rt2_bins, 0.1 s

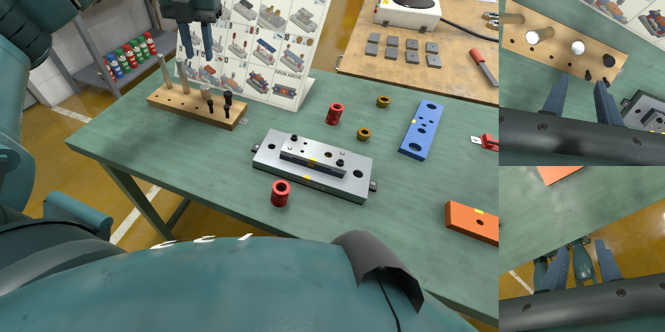R 309 -266 146, 0 0 -100, -23 -97 0, 36. L 524 345 164, 1 0 -100, 18 -98 0, 35. Base. Head 24 52. Camera 98 31 410, 56 25 -79, 41 -91 0

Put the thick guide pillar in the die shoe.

0 128 128 128 128 128 128 172 132 145 128 128 129 132 174 128 128 128 128 128
